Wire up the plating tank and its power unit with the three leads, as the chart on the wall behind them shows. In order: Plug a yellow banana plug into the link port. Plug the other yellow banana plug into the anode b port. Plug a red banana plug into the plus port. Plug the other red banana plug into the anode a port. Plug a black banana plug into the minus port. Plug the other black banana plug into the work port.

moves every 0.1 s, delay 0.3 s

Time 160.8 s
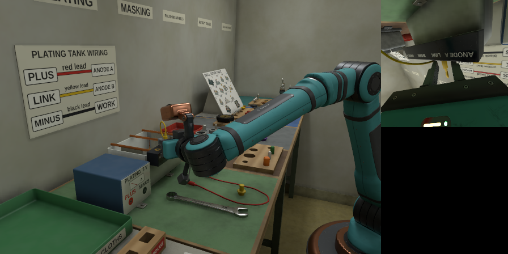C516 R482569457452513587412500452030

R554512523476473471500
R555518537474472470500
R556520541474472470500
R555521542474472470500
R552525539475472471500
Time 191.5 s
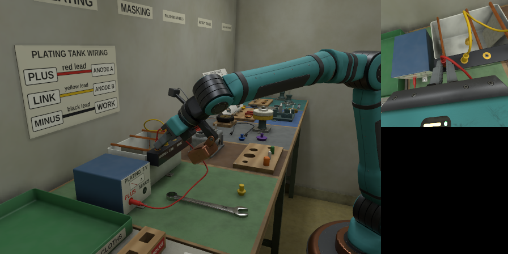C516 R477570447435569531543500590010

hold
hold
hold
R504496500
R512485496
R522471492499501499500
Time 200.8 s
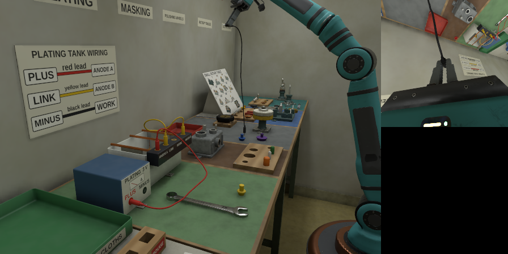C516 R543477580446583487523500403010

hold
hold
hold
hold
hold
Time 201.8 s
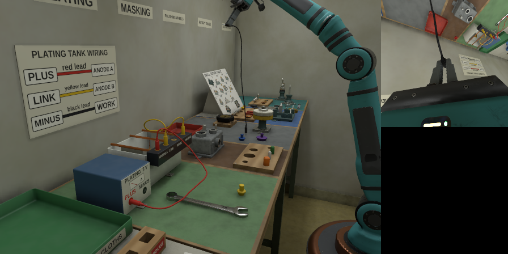C516 R543477580446583487523500403010

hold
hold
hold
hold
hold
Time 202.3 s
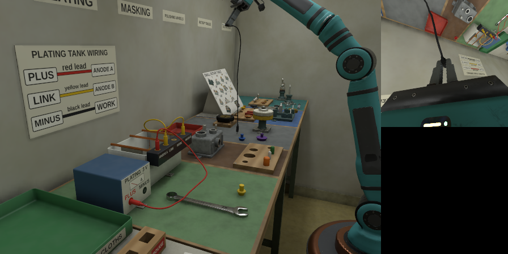C516 R543477580446583487523500403010

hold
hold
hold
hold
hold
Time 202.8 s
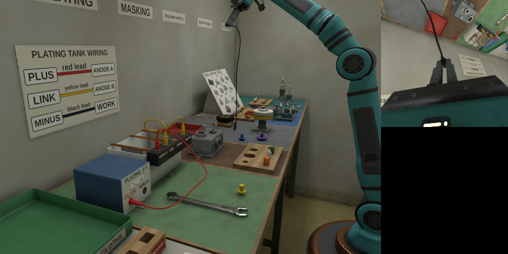C516 R543477580446583487523500403010

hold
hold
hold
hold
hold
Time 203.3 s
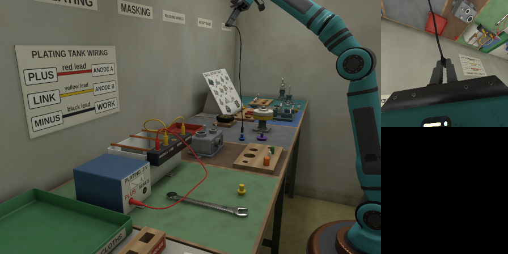C516 R543477580446583487523500403010

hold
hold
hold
R500484494
R499470487
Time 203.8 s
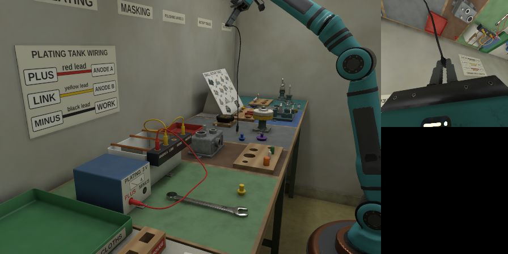C516 R543477580446583487523500403010

R494462467501501500500
R490463445
R487470426500503500500
R486476414500504500500
R483483411499506499500
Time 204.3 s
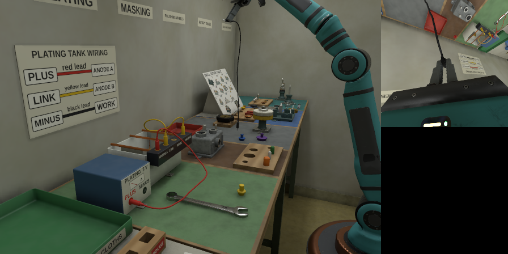C516 R543470578446583488523500403010

R481489410499507499500
R476495411499507499500
R474501412500508499500
R471506413500508499500
R469511414500508499500
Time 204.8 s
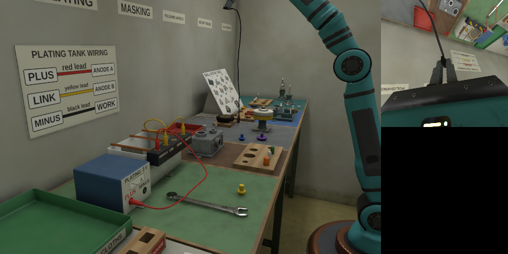C516 R537462549447584491517500401010

R467516416500507500500
R465520418499507500500
R464523420499507500500
R463525421499508499500
R461527422500507499500
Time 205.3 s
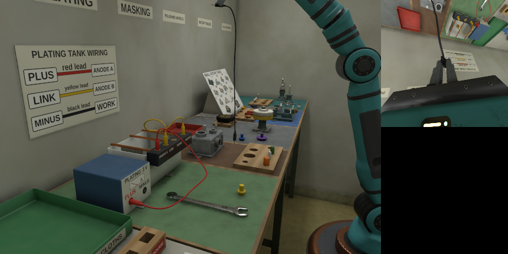C516 R525465517447585497507500400010

R461527422500507499500
R461528422500507499500
R462528423499508499500
R462532424499508499500
R464536425499508499500
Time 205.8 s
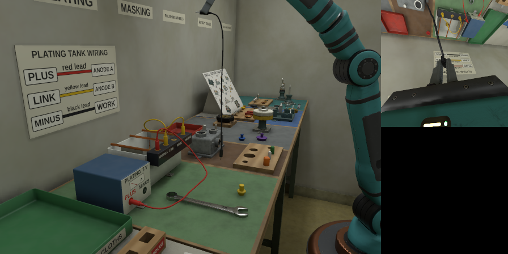C516 R510474487448586501497500400010

R467543428500508499500
R470550432500507499500
R474559438500507499500
R478566445499507499500
R483574453499508499500
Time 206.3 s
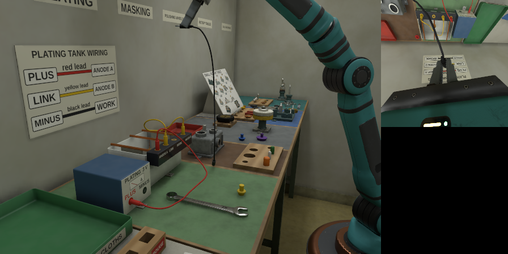C516 R495487459450586506487500401010

R488579460499508499500
R493584467500508499500
R497586473500507499500
R500588478500507499500
R501589481499507499500
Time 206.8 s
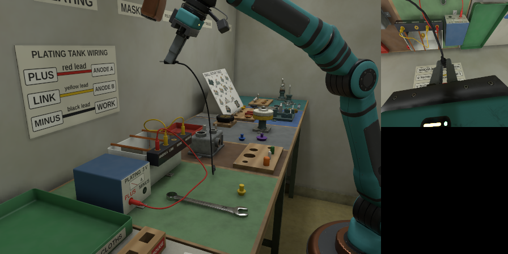C516 R486512438452587511477500403010

R502590482499508499500
R502589482499508499500
R502590483500508499500
R502590482500507499500
R501590483500506499500
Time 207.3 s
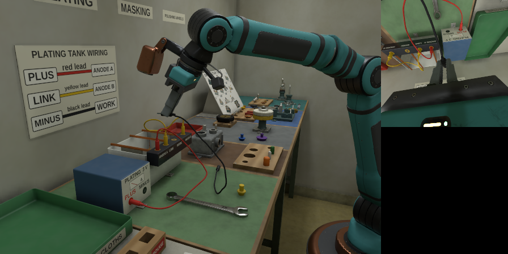C516 R485545429455588515468500405010

R499587484500505499500
R491575491
R484560497
R481539503
R482521506
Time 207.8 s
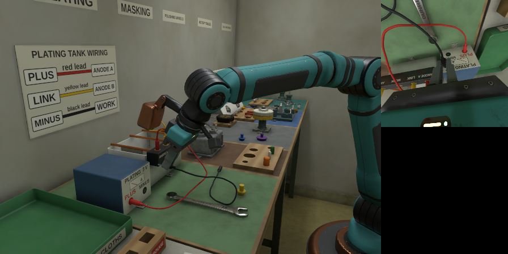C516 R485579423457588519459500409010

R486509506
R490503505
R494500504
hold
R499499501
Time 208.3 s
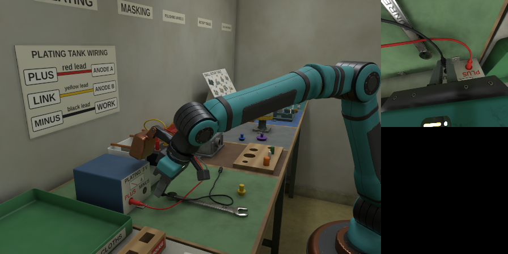C516 R479596423458589520458501409010

hold
hold
hold
hold
R502498502
hold
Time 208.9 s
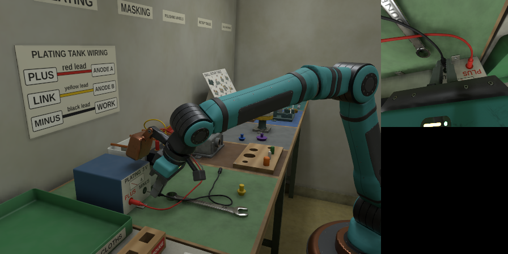C516 R477596423458589520458500409010

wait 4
R500498501
R499498502499501501500
R497498503
R495498503
R494498503500500500500
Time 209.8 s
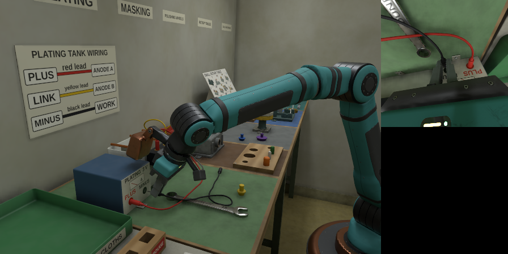C516 R477596424458589520458500409010

R493498503
R494498504
R494498504
R493499505
R493499505
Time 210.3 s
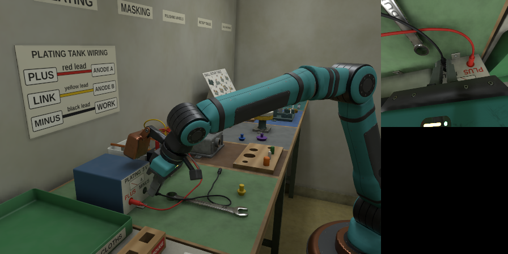C516 R475596425458589520457500410010

R492499505
R492499505
R491499505
R490499505
R490499505
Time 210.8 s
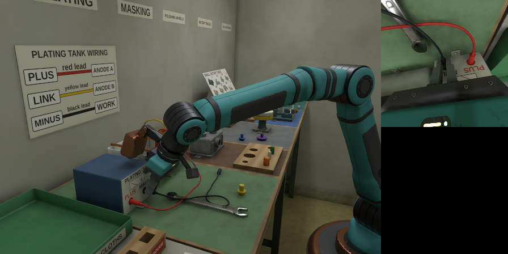C516 R472596426459589520457500410010

R488499506
R486499507
R501499501500500502500
hold
hold
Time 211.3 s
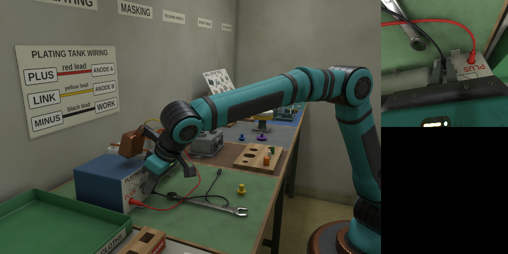C516 R472596426461590519457501410010

hold
hold
R500498502
R500498502501501502500
R501498502
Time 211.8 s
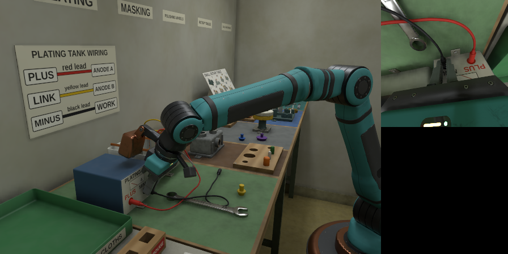C516 R471596426459589519457500410010

R502498501
hold
hold
hold
R502498501500500500520
hold
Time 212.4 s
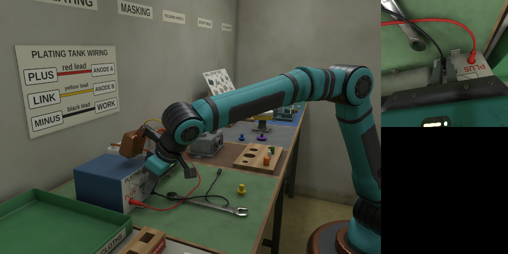C516 R471596426458589520457500410010

R502498501
hold
R505491500
R511477498
R523461496502494497500
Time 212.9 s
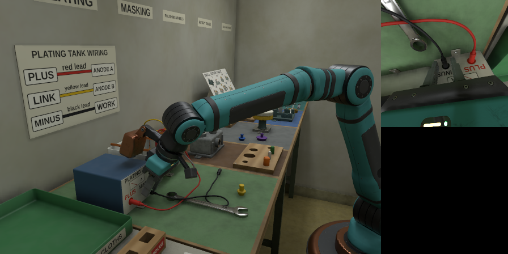C516 R472596426458589520457500410030

R537447497504485492500
R550441500507474486500
R559441503509465481500
R565444507510459478500
R567448510511456476500
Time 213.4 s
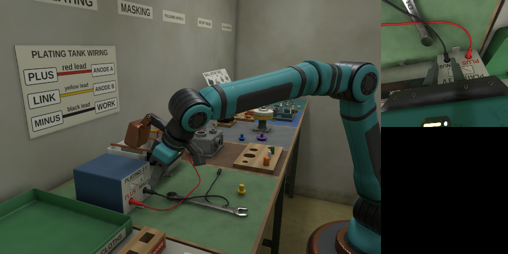C516 R478586425460590519464503407030

R569455518511455476500
R569463529511455475500
R564479543511456475500
R555497555511456475500
R544516564511456474500
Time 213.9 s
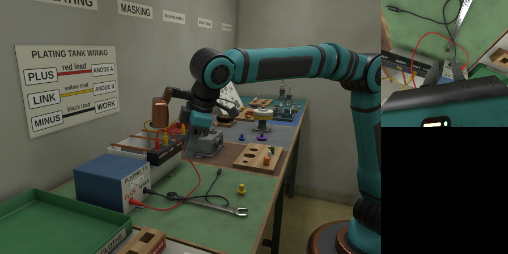C516 R501567429478596515518519403030

R534529568511455474500
R527539569511456475500
R522546566511456475500
R517550557510462479500
R513551543508471483500
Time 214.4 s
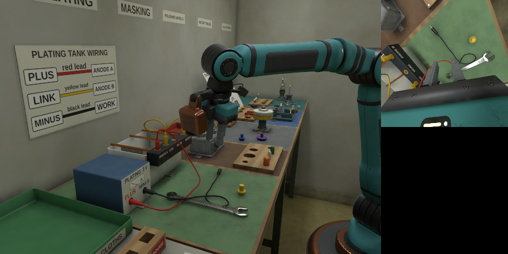C516 R519568449499598522572516433030

R509545529505481489500
R506536517
R504524509
R502515505
R501509502
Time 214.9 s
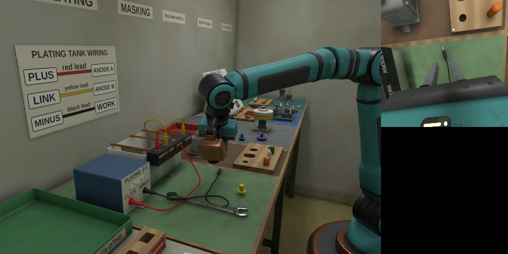C516 R525586467510594534595501470030

hold
R501501501
hold
hold
hold
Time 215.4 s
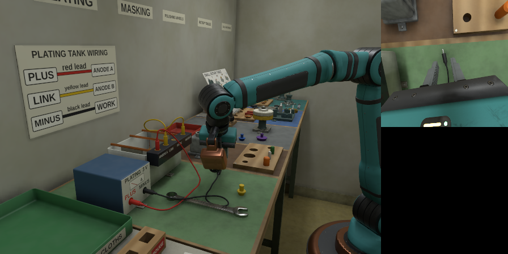C516 R525592468510593535596500472030

hold
R502498500
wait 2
R502511502
R502523505
R502530506
R502528506
R502519504
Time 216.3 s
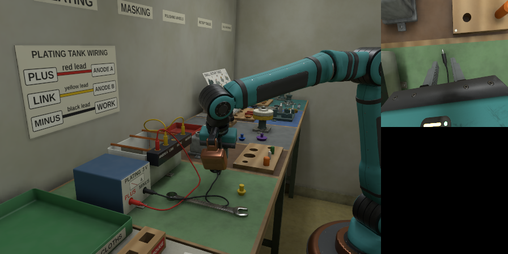C516 R525593468510593534596500472030

R502512502
hold
hold
hold
R501499500500500500470
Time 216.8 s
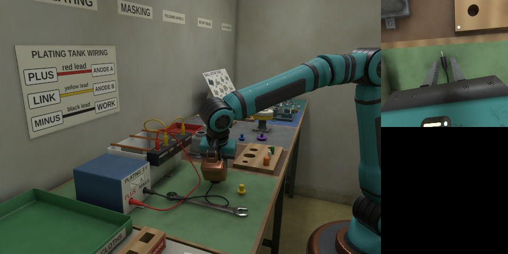C516 R526602470510593535596500472030

hold
hold
hold
hold
hold
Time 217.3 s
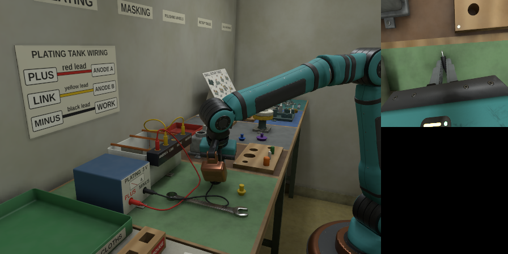C516 R526602470510593535596500472010

R501485500499502502500
R501471500498506504500
R500459499495516510500
R500454498492527516500
R499456498491535522500
R497458498490539526500
R496459498491540528500
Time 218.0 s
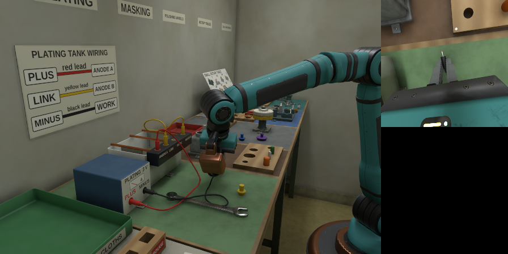C516 R525595470508595531593504464010

R494459499491540530500
R492458499492540531500
R488456499493538533500
R484453498494536536500
R479450498495534538500
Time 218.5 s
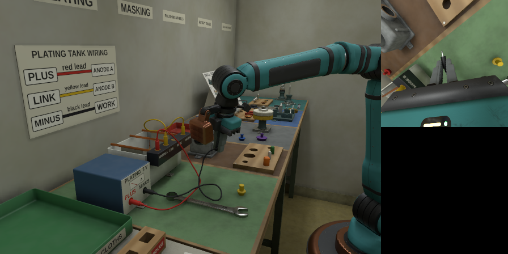C516 R524580469489597521560523423010

R473448498495530541500
R466447498495526543500
R456453500493520546500
R447463501492514548500
R443479502489508546500
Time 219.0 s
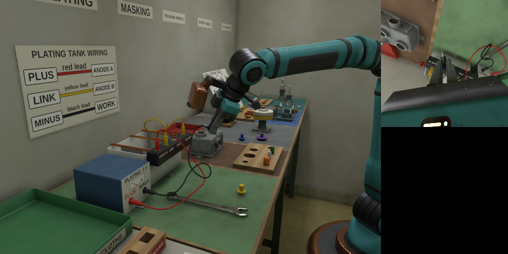C516 R516563468456586527506532406010

R445494504488502544500
R452508503488498537500
R461521502489496529500
R473527501492496519500
R484527500
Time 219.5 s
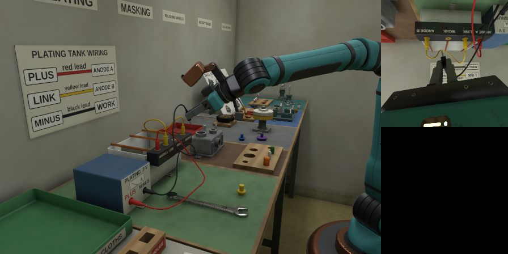C516 R497553470420552529475514404010

R493521500497499505500
R498513500
R500508501
R501504501
R501502501
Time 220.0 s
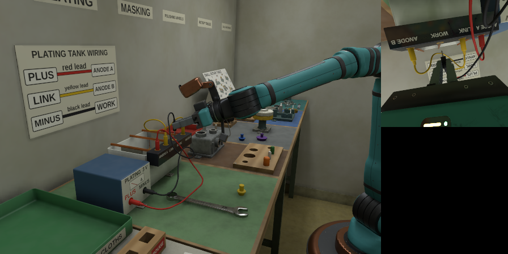C516 R488561470409536522477501403010

hold
hold
hold
hold
hold
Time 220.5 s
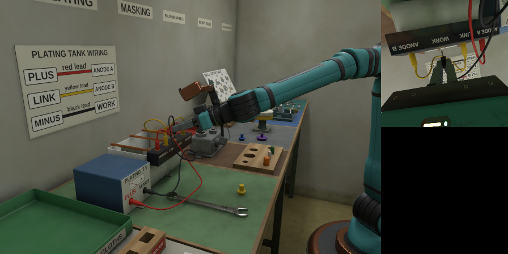C516 R487563470409536522477500403010

hold
R501499501
R500501501
R499503501
R500505501
R500506501
R501507501
R501507501
R501507500
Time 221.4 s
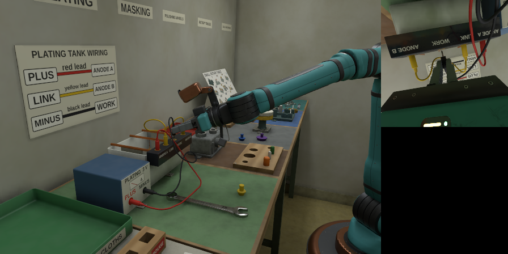C516 R487565470409536522477500403010

R501508500
R501510500
R501510501
R501510501
R501512501
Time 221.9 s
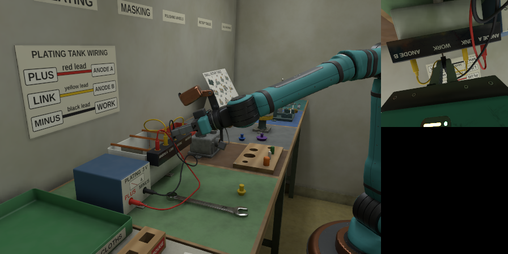C516 R487567470409535522477500403010

R500514501
R500514501
R501515501
R500517501
R501499500500500499500
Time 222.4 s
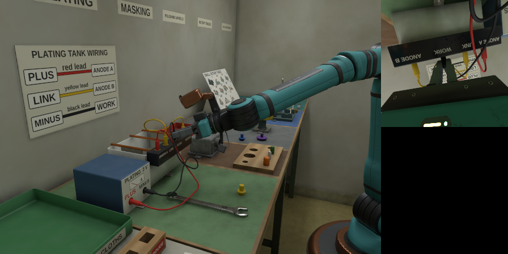C516 R487569470409534522477500403010

R501499500500500497500
hold
R501499500
hold
hold
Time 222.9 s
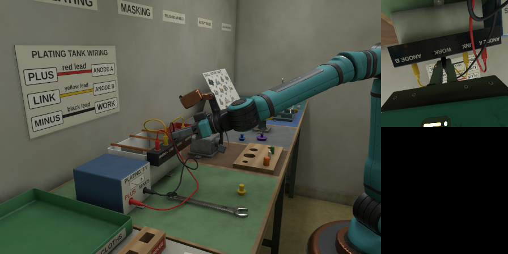C516 R487569470409534522477500403010

R502498500499500499500
hold
hold
R502497500500500499500
hold
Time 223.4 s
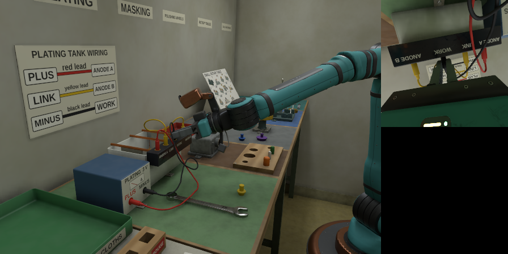C516 R487569470409535522477500403010

hold
hold
hold
R502498500
hold
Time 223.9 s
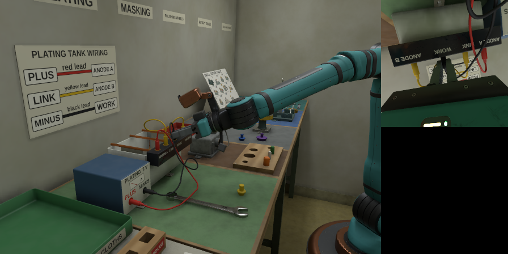C516 R487569470409536522477501403010

hold
hold
R502498500500500500520
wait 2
R501499501
R501499501
R510493498
R523485495
R538475491
R549468487500500500540
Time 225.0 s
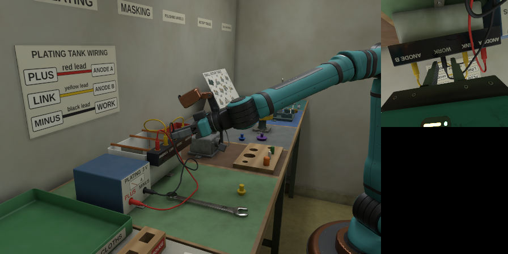C516 R487569470409536522477501403030

R554464483499500500540
R556463480500500500539
R552464479
R547467480
R538474484
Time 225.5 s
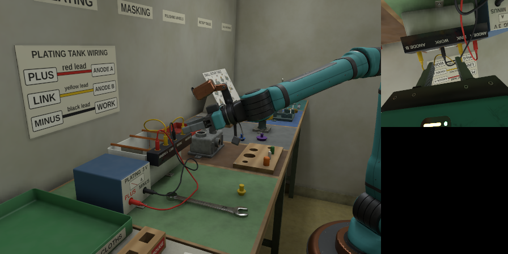C516 R499561467409536522477501403062

R529480488
R518487493
hold
R505496499
hold
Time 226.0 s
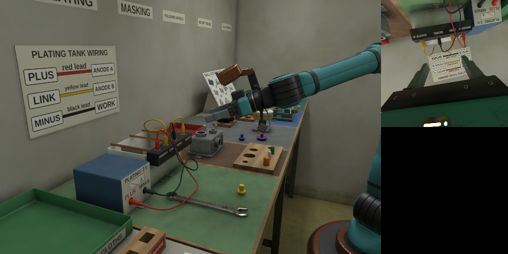C516 R515550460409536522477501403080

hold
hold
hold
R501499501
hold
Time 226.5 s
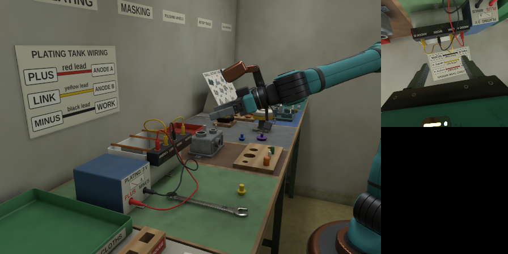C516 R518548459409536522477501403080

hold
R501498501
hold
hold
hold
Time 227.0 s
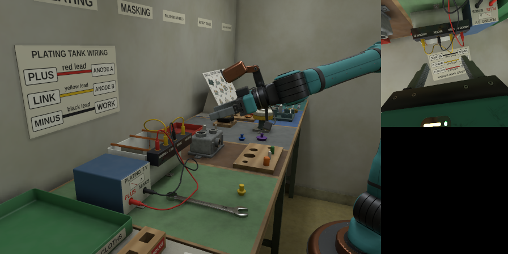C516 R518548459409536522477501403080

done
